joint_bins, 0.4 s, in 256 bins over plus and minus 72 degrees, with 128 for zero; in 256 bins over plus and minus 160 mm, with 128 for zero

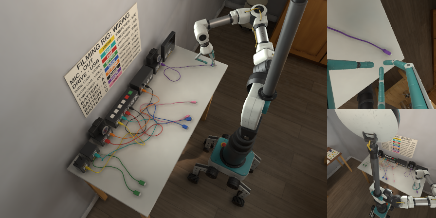R joints 128 65 -128 106 -78 98 10, 401 -361 56, -33 -16 -93, -83 -41 37, 23, tips 0 -29 167, 11 6 199, -11 6 200. Torso joints 241. Base. Camera 146 858 1367, 25 -47 -85, -88 -47 0

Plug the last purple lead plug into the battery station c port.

124 128 128 124 126 126 125 34 128 128 128 128 128 128 128 128 128 133 128 128 128
